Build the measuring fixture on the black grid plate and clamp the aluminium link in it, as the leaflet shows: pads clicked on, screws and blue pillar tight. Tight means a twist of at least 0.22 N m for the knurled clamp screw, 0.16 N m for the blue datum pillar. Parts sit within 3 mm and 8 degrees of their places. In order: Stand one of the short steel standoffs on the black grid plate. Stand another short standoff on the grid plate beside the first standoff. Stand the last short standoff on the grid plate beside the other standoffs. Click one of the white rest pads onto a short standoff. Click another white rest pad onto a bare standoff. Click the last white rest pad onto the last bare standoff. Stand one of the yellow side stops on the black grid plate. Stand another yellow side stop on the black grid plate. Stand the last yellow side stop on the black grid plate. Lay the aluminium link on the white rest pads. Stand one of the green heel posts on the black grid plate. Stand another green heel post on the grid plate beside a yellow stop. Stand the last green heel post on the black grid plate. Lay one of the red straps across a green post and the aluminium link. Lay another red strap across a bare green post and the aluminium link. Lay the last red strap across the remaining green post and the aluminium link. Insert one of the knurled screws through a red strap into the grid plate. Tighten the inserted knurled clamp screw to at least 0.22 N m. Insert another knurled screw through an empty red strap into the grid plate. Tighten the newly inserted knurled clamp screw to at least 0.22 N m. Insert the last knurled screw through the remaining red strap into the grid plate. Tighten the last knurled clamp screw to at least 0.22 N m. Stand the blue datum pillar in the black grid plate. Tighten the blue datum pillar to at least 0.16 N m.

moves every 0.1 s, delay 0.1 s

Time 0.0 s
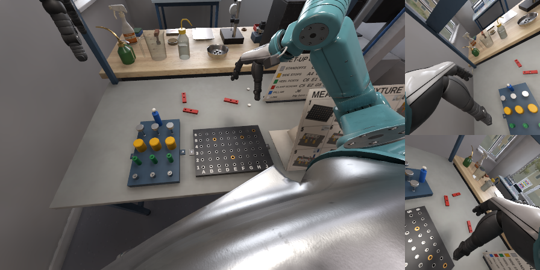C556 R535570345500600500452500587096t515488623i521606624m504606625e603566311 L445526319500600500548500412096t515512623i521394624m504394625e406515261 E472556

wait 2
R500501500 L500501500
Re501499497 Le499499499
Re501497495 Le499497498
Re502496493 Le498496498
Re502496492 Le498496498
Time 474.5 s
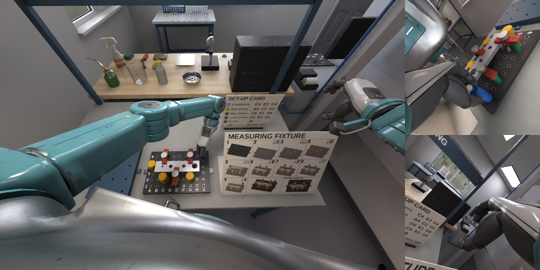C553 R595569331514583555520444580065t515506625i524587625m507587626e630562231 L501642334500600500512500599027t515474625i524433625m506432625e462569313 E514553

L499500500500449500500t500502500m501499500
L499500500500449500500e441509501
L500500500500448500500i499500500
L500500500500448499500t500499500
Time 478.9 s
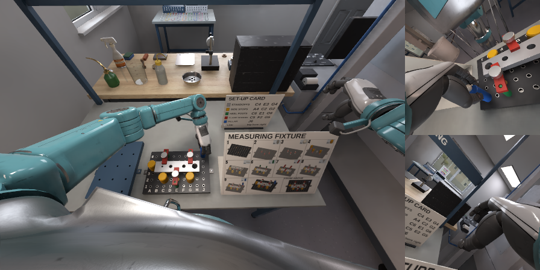C553 R595569331514583554520444580065t515506625i524587625m507587626e630562231 L501642334500600500460500591016t521469624i524438625m506439625e445574313 E514553

Lt495466484m500515493
L500498499499502500500
L499498499500517500500
L499499499500534501500
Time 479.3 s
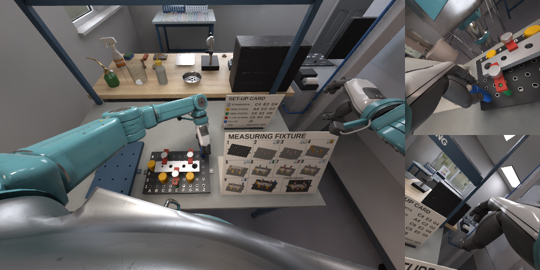C553 R595569331514583554520444580065t515506625i524587625m507587626e630562231 L501642334501600500468500595016t521469624i524438625m506438625e449574313 E514553

L499498499500530501500
L499498499500514501500t493466484
hold
hold
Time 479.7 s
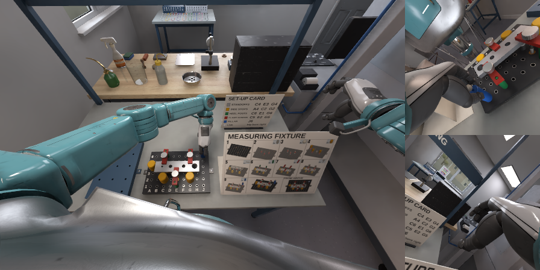C553 R595569331514583554520444580065t515506625i524587625m507587626e630562231 L501642334501600500494500600016t522469624i524438625m506439625e457572313 E514553

L499498500500512501500t490466484m499514493
L499498500500522501500
L500498500500518500500
Lt489467484i497515494
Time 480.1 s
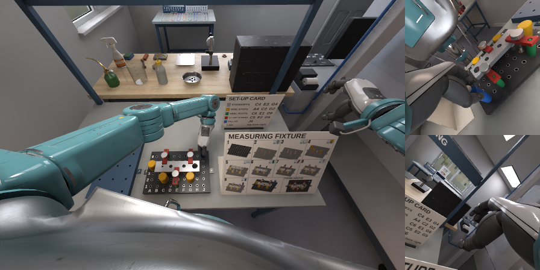C553 R595569331514583554520444580065t515506625i524587625m507587626e630562231 L501642334500600499514501599014t522468624i524440625m505439625e462571312 E514553

hold
hold
L502499499501520500500t487467484m501515492
L502499499501537500500
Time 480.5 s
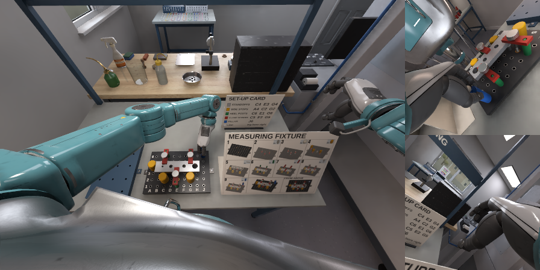C553 R595569331514583554520444580065t515506625i524587625m507587626e631562231 L501642334500600499524501597014t522468624i523440624m505438625e465570312 E514553

L503498499500529500500
L506498498500512500500t487469485i499510496
hold
hold
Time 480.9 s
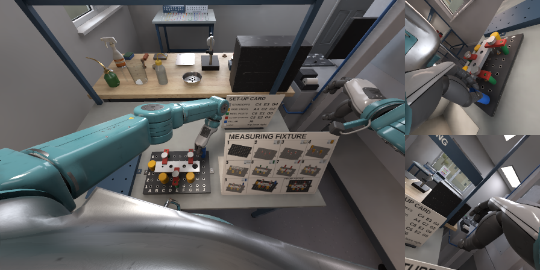C553 R595569331514583554520444580065t515506625i524587625m507587626e631562231 L500643335499600500547501588009t520465623i523445623m507437625e469569310 E514553

Lt492477490i499505498m499514494
Lt495492497i500502499m500505498
Lt500501500i500499500m500499500
Lt499501500i500499500m500499500
Lt498501500i499499500m500499500
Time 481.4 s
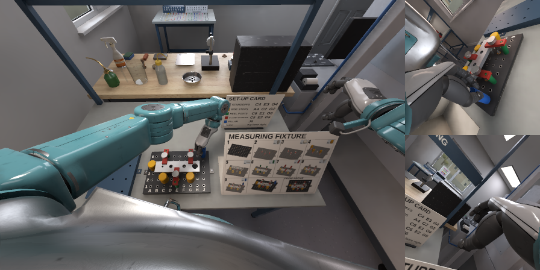C553 R595569331514583554520444580065t515506625i524587625m507587626e631562231 L500642335499600500548501588013t523467624i524443623m507435625e469569310 E514553

Lt498501500i499499500m500498500
Lt497506500i500495500m500495500
Lt494512500i500488501m500491500
Lt492512500i500485501m500494500
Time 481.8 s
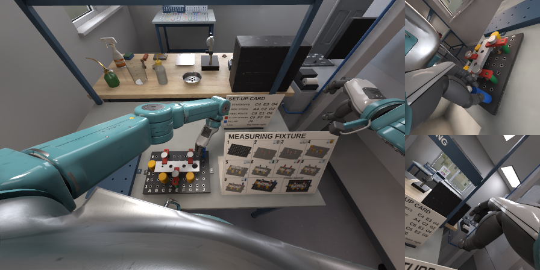C553 R595569331514583554520444580065t515506625i524587625m507587626e630562231 L501642334500600500548500587028t520475624i524435624m507430625e469569311 E514553

Lt495507500
Lt498501500i500497500
Li500502500
hold
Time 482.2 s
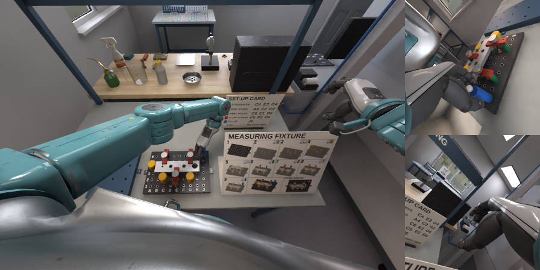C553 R595569331514583554520444580065t515506625i524587625m507587626e630562231 L501642334500600500548500588039t515480624i524427625m507427625e469569311 E514553

Lt500499500
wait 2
L500498500
L500490500e492493507
L499481500
L494471498500498500500
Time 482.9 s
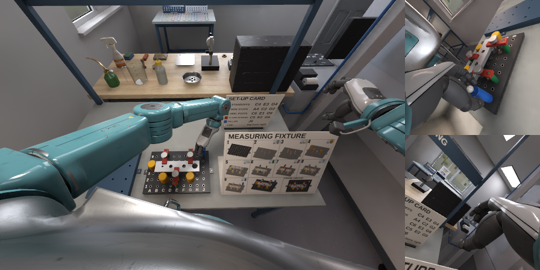C553 R595569331514583554520444580065t515506625i524587625m507587626e630562231 L501639334500600500548500588038t515480624i524427625m507427625e466567313 E514553

L487465494500495499500e462486517
L474468488500491500500e448481517
L463476482499488500500e439482513
L458481479498486500500e436487505
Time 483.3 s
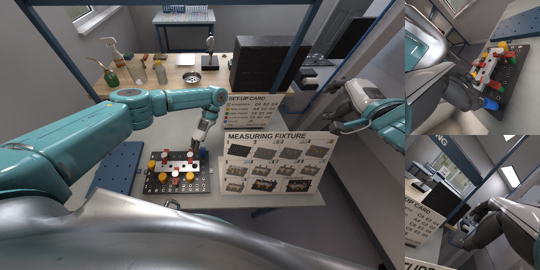C553 R595569331514583555520444580065t515506625i524587625m507587626e630562231 L494626331500600501540499592038t515480624i524427625m507427625e445560319 E514553

L457481479498485500500
L457481479499484500500
L457482479499485500500
L459483480499486500500
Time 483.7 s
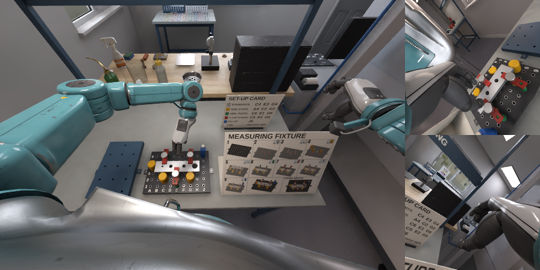C553 R595569331514583555520444580065t515506625i524587625m507587626e630562231 L476618321500600501519499598038t515480624i524427625m507427625e419556316 E514553

L463485482499487500500
L471488486499489500500
L480491490499492500500
L490496495
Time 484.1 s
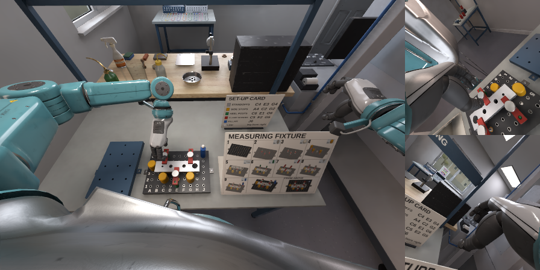C553 R595569331514583555520444580065t515506625i524587625m507587626e631562231 L463612315500600501504499600038t515480624i524427625m507427625e405554310 E514553

L497499499
hold
hold
L500500500
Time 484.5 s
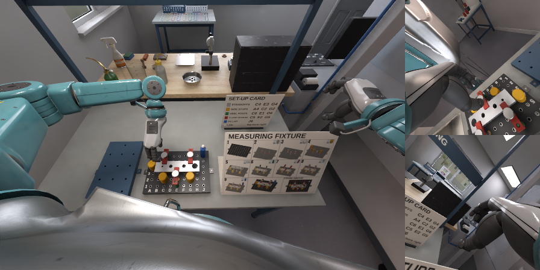C553 R595569331514583554520444580065t515506625i524587625m507587626e630562231 L460611314500600500500500600038t515480624i524427625m507427625e402553308 E514553

hold
hold
L499500501
hold
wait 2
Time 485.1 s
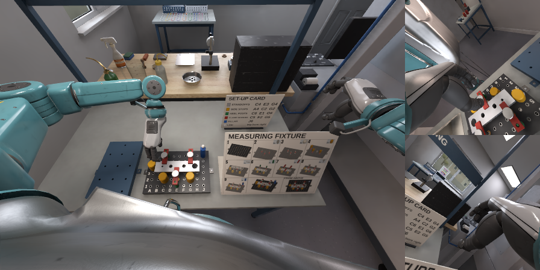C553 R595569331514583554520444580065t515506625i524587625m507587626e630562231 L460611314500600500501500600038t515480624i524427625m507427625e402553308 E514553

hold
hold
hold
hold
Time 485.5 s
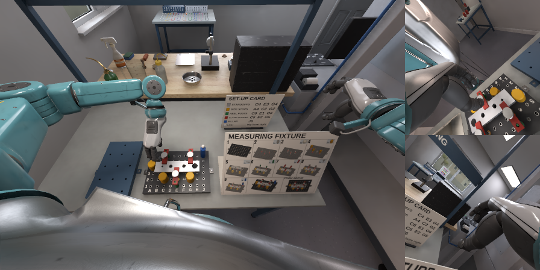C553 R595569331514583554520444580065t515506625i524587625m507587626e630562231 L460611314500600500501500600038t515480624i524427625m507427625e402553308 E514553

hold
hold
hold
hold
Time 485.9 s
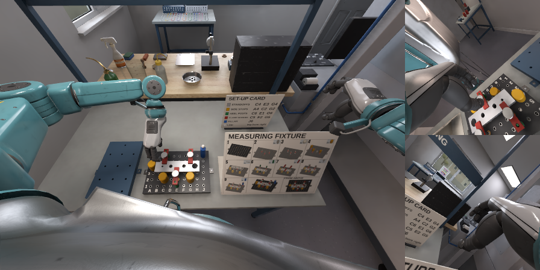C553 R595569331514583554520444580065t515506625i524587625m507587626e630562231 L460611314500600500501500600038t515480624i524427625m507427625e402553308 E514553

done
